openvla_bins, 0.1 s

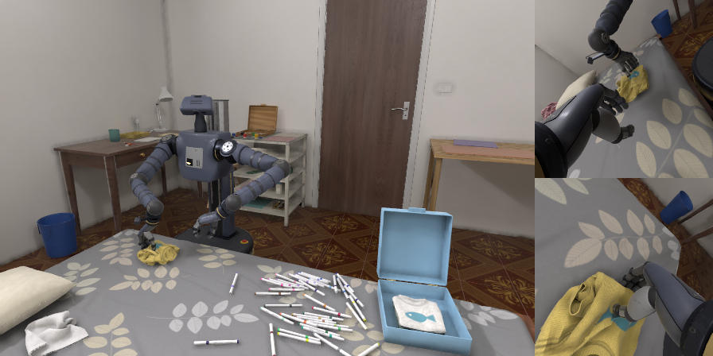R -573 344 1596, 24 96 15, -87 14 48, 37, tips 15 21 125, 21 73 125, 4 73 125, -12 74 122, -28 76 109. L -285 260 1502, -21 93 29, 97 24 -7, 34, tips 15 -23 124, 21 -71 125, 4 -72 125, -13 -72 122, -28 -74 109. Base. Camera 791, 0 -96 -28

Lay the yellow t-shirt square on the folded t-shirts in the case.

129 128 128 128 128 127 68 129 134 127 128 126 127 128 128 128 128 127 128 128 127 128 128 128 128 128 128 128 88 128 128 128 128 128 128 128 128 128 128 128 128 128 128 128 128 128 128
